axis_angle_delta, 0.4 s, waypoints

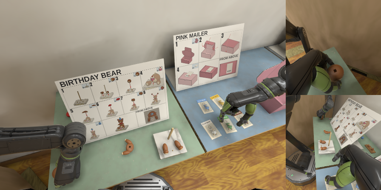R 320 -325 164, -41 11 -91, 26 97 0, 28, tips 15 17 125, 15 77 125, 7 43 74, -10 41 66, -21 39 59. L 173 319 24, 12 53 -84, 97 11 21, 27, tips 15 -18 125, 15 -76 125, 6 -44 72, -10 -40 63, -21 -40 57. Base. Head 0 53. Camera 96 -1 627, 60 0 -80, 0 -100 0

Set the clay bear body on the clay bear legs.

right position: 0.0 0.0 0.0; gripper: 2.8; thumb: 0.0 0.0 0.0; index: 0.0 0.1 0.0; middle: 0.0 0.0 0.0; ring: 0.0 0.0 0.0; little: 0.0 0.0 0.0
left position: 0.0 -0.1 1.6; gripper: 1.2; thumb: 0.1 -1.5 -0.3; index: 0.1 1.5 -0.3; middle: 0.0 0.0 -0.5; ring: 0.0 0.0 -0.5; little: 0.1 -0.1 -0.3
base: 0.0 0.0 0.0
